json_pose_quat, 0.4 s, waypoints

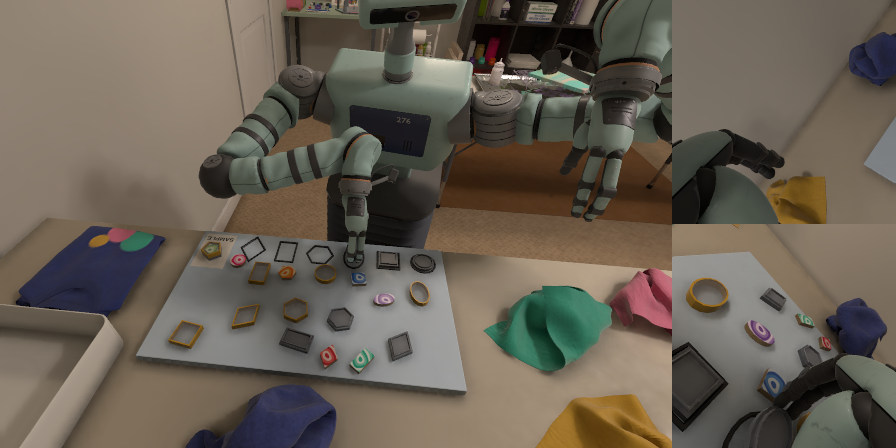R 423 -1 49, 1 0 -100, 98 19 1, 48, tips 13 7 104, 18 68 105, 3 69 105. L 480 292 306, 0 0 -100, -100 0 0, 81, tips 13 10 103, 18 -89 104, 3 -90 105. Base. Camera 925 90 560, -73 -20 -66, -28 96 2
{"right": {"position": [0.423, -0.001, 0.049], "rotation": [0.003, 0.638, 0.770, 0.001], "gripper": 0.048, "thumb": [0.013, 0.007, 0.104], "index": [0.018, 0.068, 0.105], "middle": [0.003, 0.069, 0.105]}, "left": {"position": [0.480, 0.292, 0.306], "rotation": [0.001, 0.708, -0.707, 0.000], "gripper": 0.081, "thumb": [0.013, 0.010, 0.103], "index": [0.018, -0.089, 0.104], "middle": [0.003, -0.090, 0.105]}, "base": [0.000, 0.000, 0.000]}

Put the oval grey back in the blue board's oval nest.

{"right": {"position": [0.422, -0.001, 0.042], "rotation": [0.001, 0.639, 0.769, 0.000], "gripper": 0.033, "thumb": [0.013, 0.012, 0.104], "index": [0.018, 0.065, 0.105], "middle": [0.003, 0.067, 0.105]}}
